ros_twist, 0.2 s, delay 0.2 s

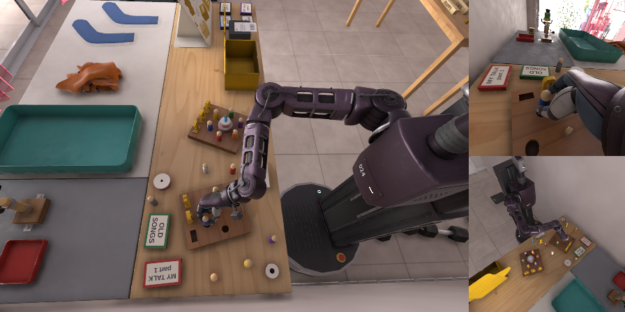R 592 23 66, 27 46 -84, 86 -50 0, 9, tips 13 24 104, 13 53 105, 5 38 52, -9 35 47, -18 35 43. Camera 554 181 775, -10 -46 -88, -99 14 4

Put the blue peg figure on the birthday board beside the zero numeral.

twist: {linear: {x: 0.004, y: 0.007, z: -0.019}, angular: {x: -0.02, y: 0.00, z: 0.00}}
gripper: {position: 0.000}
thumb: {thumb_x: 0.000, thumb_y: 0.000, thumb_z: 0.000}
index: {index_x: 0.000, index_y: 0.000, index_z: 0.000}
middle: {middle_x: 0.000, middle_y: 0.000, middle_z: 0.000}
ring: {ring_x: 0.000, ring_y: 0.000, ring_z: 0.000}
little: {little_x: 0.000, little_y: 0.000, little_z: 0.000}
